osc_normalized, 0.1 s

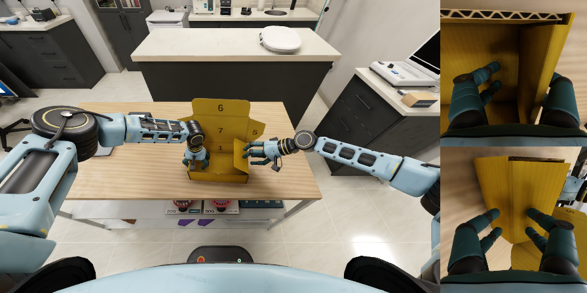R 485 -128 93, 19 73 -65, 5 66 75, 42, tips 18 -29 131, 19 29 131, -19 29 131, -19 -29 131. L 493 107 21, 5 8 -100, 7 99 8, 43, tips 19 30 131, 19 -29 131, -19 -30 131, -19 30 131. Base. Head 0 52. Camera 126 -2 621, 61 0 -79, 0 -100 0

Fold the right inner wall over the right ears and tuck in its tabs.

[0.002, 0.019, -0.010, -0.115, 0.006, 0.002, 0.22, 0.000, 0.000, 0.000, 0.000, 0.000, 0.000, 0.000, 0.000, 0.000, 0.000, 0.000, 0.000, 0.000, 0.000, 0.000, 0.000, 0.000, 0.000, -0.03, 0.000, 0.000, 0.000, 0.000, 0.000, 0.000, 0.000, 0.000, 0.000, 0.000, 0.000, 0.000, 0.000, 0.000, 0.000, 0.000, 0.000]
